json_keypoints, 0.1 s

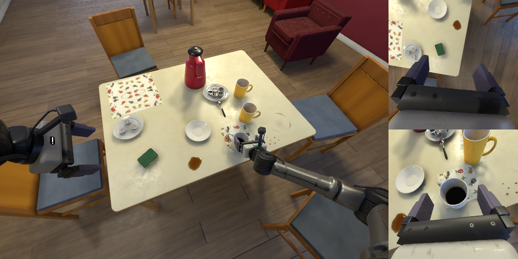R 471 -390 878, 82 -20 -54, -24 -97 0, 94. L 473 160 1202, 11 -54 -83, -99 -2 -12, 94. Base. Head -21 59. Camera 224 -25 1573, 49 -19 -85, -36 -93 0
{"right": {"points": [372.7, -365.8, 943.4, 484.2, -334.8, 878.3, 457.0, -445.5, 878.7]}, "left": {"points": [460.0, 225.7, 1301.6, 416.7, 159.5, 1194.8, 529.8, 161.2, 1208.7]}, "base": [0.0, 0.0, 0.000], "head": [-0.366, 1.023]}

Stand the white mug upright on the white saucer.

{"right": {"points": [378.0, -366.1, 924.3, 489.5, -335.1, 859.1, 462.2, -445.8, 859.5]}, "left": {"points": [459.9, 225.9, 1301.7, 416.7, 159.7, 1194.9, 529.8, 161.5, 1208.9]}}
